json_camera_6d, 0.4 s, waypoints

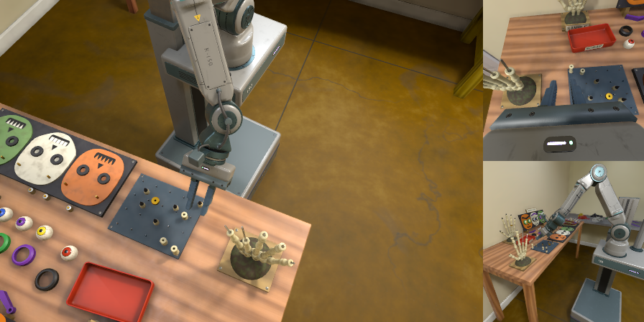R -103 106 775, -29 91 31, -93 -35 14, 26. Base. Camera 871, 3 -48 -88
{"arm": {"position": [-0.103, 0.106, 0.775], "rotation": [-0.234, 0.243, -0.941, -0.928, -0.346, 0.141], "gripper": 0.026}, "base": [0.000, 0.000, 0.000]}

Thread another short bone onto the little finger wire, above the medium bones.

{"arm": {"position": [-0.183, 0.156, 0.823], "rotation": [-0.238, 0.238, -0.942, -0.928, -0.343, 0.148], "gripper": 0.026}, "base": [0.000, 0.000, 0.000]}
